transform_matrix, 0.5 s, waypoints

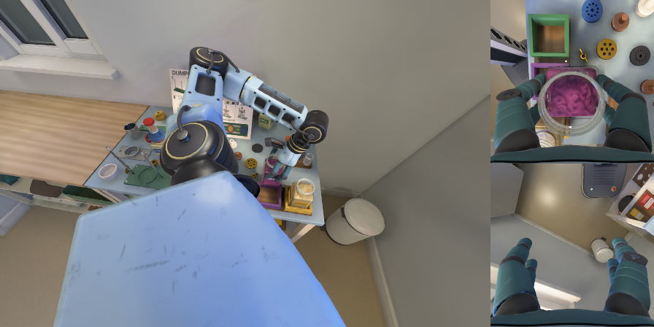R 343 -334 413, 0 0 -100, 0 100 0, 112, tips 19 -66 131, 19 66 131, -19 66 131, -19 -66 131. L 299 351 134, -29 18 -94, 50 86 1, 67, tips 19 41 131, 19 -43 131, -19 -42 131, -19 42 131. Base. Head 69 54. Camera 79 69 631, 21 55 -81, 93 -36 0
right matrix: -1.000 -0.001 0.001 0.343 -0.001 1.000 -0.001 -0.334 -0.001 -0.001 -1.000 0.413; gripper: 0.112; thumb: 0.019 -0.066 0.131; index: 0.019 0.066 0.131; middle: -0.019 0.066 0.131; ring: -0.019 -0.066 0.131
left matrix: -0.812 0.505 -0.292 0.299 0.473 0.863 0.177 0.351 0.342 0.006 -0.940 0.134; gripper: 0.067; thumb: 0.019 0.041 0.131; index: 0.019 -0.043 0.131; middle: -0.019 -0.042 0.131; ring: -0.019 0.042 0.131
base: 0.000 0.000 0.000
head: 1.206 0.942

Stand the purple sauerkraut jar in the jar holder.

right matrix: -1.000 0.000 -0.001 0.343 0.000 1.000 0.002 -0.334 0.001 0.002 -1.000 0.413
left matrix: -0.810 0.508 -0.292 0.272 0.477 0.861 0.177 0.308 0.341 0.004 -0.940 0.129; gripper: 0.053; thumb: 0.019 0.013 0.125; index: 0.019 0.000 0.120; middle: -0.019 0.000 0.120; ring: -0.019 0.000 0.120
base: 0.000 0.000 -0.001
